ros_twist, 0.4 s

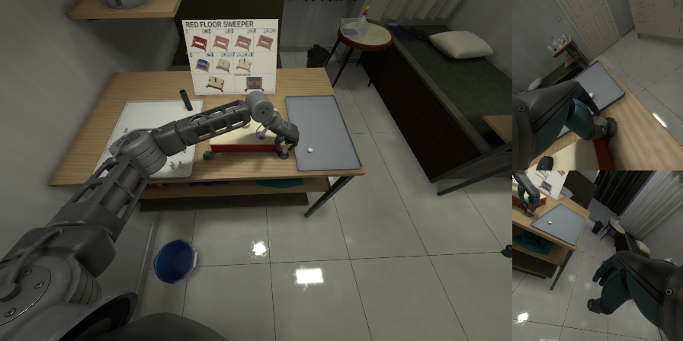R 451 -408 1076, 0 0 -100, 95 30 0, 36, tips 15 21 124, 24 72 126, 6 72 125, -10 41 66. L 621 126 893, 0 -1 -100, -52 86 -1, 13, tips 15 -28 125, 15 -66 126, 7 -44 73, -10 -40 66. Base. Head 29 61. Camera 217 32 1443, 42 23 -88, 49 -87 0

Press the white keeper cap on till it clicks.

right_twist: {linear: {x: 0.000, y: 0.000, z: 0.000}, angular: {x: 0.00, y: 0.00, z: 0.00}}
right_gripper: {position: 0.036}
right_thumb: {thumb_x: 0.000, thumb_y: 0.000, thumb_z: 0.000}
right_index: {index_x: 0.000, index_y: 0.000, index_z: 0.000}
right_middle: {middle_x: 0.000, middle_y: 0.000, middle_z: 0.000}
right_ring: {ring_x: 0.000, ring_y: 0.000, ring_z: 0.000}
left_twist: {linear: {x: 0.000, y: 0.001, z: 0.016}, angular: {x: 0.00, y: 0.00, z: 0.00}}
left_gripper: {position: 0.012}
left_thumb: {thumb_x: 0.000, thumb_y: 0.000, thumb_z: 0.000}
left_index: {index_x: 0.000, index_y: 0.000, index_z: 0.000}
left_middle: {middle_x: 0.000, middle_y: 0.003, middle_z: 0.004}
left_ring: {ring_x: 0.000, ring_y: 0.000, ring_z: 0.000}
cmd_vel: {linear: {x: 0.000, y: 0.000}, angular: {z: 0.000}}
head: {pan: 0.00, tilt: 0.00}
